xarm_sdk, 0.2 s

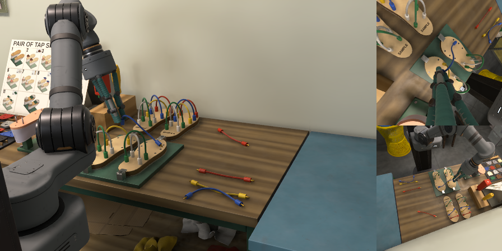R 588 136 102, -5 -35 -94, -9 -93 35, 13. Base. Camera -460 -629 598, 82 42 -39, 43 -90 -6
arm.set_servo_cartesian([587.5, 135.9, 101.6, 159.4, 0.7, -6.0])
arm.set_gripper_position(88)
base.move(0.0, 0.0, 0.0)

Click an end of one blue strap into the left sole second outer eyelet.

arm.set_servo_cartesian([578.8, 159.6, 82.1, 154.5, -0.5, -6.0])
arm.set_gripper_position(0)
base.move(0.0, 0.1, 0.0)
